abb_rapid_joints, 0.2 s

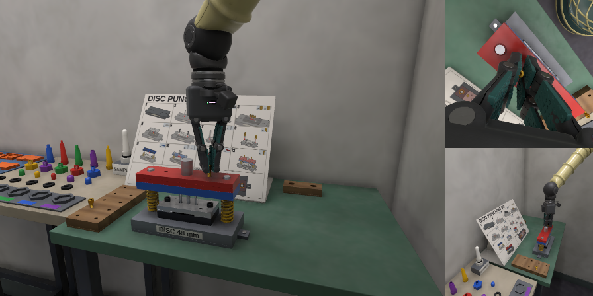R joints 153 48 10 129 -69 -52 -153, 543 -357 953, -3 0 -100, -30 95 1, 7. Torso joints 634. Base. Camera 21 -428 1114, 97 8 -24, 8 -100 0
MoveAbsJ [153.1,48.0,9.7,128.8,-69.0,-51.9,-152.9], vmax, fine, tool0;
g_MoveTo 6.6;
Set_torso [634.3];
Set_base [0.0,0.0,0.0];

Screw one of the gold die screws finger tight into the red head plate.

MoveAbsJ [152.5,47.9,9.5,128.8,-69.6,-51.4,-152.7], vmax, fine, tool0;
g_MoveTo 0.0;
